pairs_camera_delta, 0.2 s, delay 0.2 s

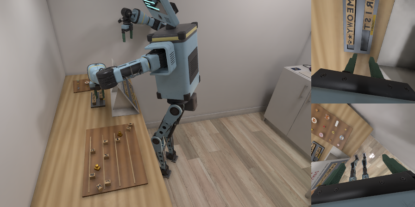R -240 -559 1706, -3 83 56, 40 -50 77, 110. L -402 -50 1431, -3 83 56, 99 -5 13, 36. Base. Camera 849, 2 -83 -56

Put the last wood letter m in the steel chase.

R: position x=+0 y=+1 z=+1 rotation rx=+0.0 ry=+0.1 rz=-0.1 | L: position x=+28 y=+61 z=-88 rotation rx=-0.3 ry=+6.5 rz=+4.0 | base forward=+0 left=+0 turn_left=+0.0
